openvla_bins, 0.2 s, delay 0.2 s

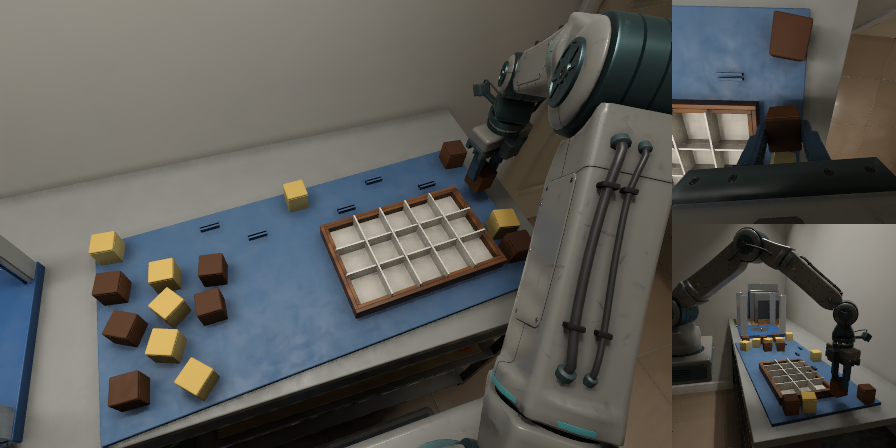R 311 -114 821, -1 57 82, 89 -36 27, 40. Base. Camera 696, 1 -57 -82

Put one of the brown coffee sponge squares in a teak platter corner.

105 139 114 128 133 136 87 128 128 128
